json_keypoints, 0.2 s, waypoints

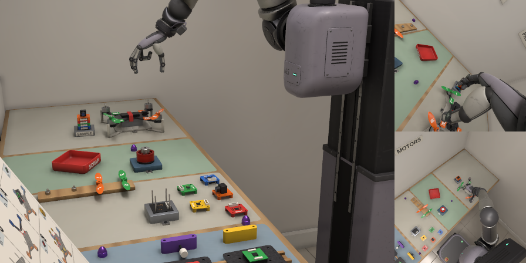R 411 -353 223, 0 0 -100, 98 -19 0, 63, tips 12 1 104, 20 77 105, 5 78 105, -8 34 55. Base. Camera 725 1150 523, -28 -91 -31, -96 30 -1
{"arm": {"points": [410.7, -352.5, 342.6, 369.9, -345.0, 222.6, 451.8, -361.0, 222.7], "thumb": [12.2, 1.4, 104.3], "index": [20.0, 77.2, 105.3], "middle": [4.9, 77.6, 105.3], "ring": [-8.4, 34.0, 55.2]}, "base": [0.0, 0.0, 0.000]}

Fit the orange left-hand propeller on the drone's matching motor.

{"arm": {"points": [419.0, -338.1, 346.6, 377.1, -330.0, 226.8, 459.6, -345.8, 226.4], "thumb": [12.3, 0.8, 104.2], "index": [19.9, 76.7, 105.3], "middle": [4.9, 77.5, 105.3], "ring": [-8.5, 34.0, 55.3]}}
